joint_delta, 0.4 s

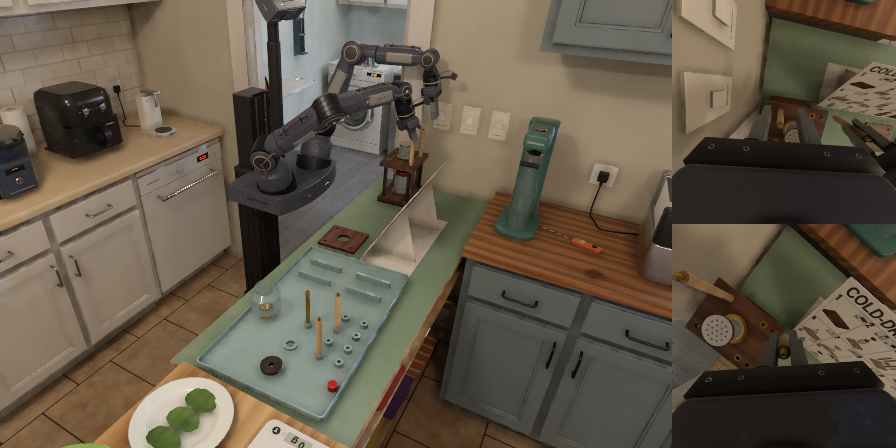R joints -18 55 49 64 -55 73 18, 529 147 1162, 26 26 -93, 71 -71 0, 15. L joints -21 24 -30 65 -8 79 -1, 550 302 1235, 22 2 -97, 10 -99 0, 36. Torso joints 587. Base. Camera 1095 -1518 1817, -41 75 -51, 87 49 2

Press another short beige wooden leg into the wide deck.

R416544477432492511528485 L577589545318555574363500 B500500500
